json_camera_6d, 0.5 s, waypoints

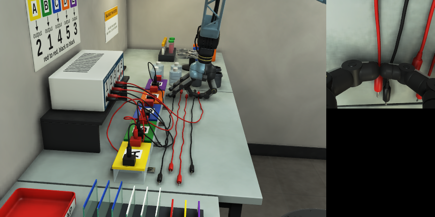R 156 -49 1514, -11 86 49, -99 -13 2, 0, tips 0 -13 156, 30 124 158, 0 8 158, -30 124 158. Base. Camera 550, 2 -92 -39
{"arm": {"position": [0.156, -0.049, 1.514], "rotation": [-0.080, 0.488, -0.869, -0.991, -0.131, 0.018], "gripper": 0.000, "thumb": [0.000, -0.013, 0.156], "index": [0.030, 0.124, 0.158], "middle": [0.000, 0.008, 0.158], "ring": [-0.030, 0.124, 0.158]}, "base": [0.000, 0.000, 0.000]}

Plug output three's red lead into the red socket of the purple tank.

{"arm": {"position": [0.157, -0.049, 1.514], "rotation": [-0.080, 0.488, -0.869, -0.991, -0.131, 0.018], "gripper": 0.000, "thumb": [0.000, 0.004, 0.146], "index": [0.030, 0.126, 0.155], "middle": [0.000, -0.018, 0.139], "ring": [-0.030, 0.126, 0.155]}, "base": [0.000, 0.000, 0.000]}
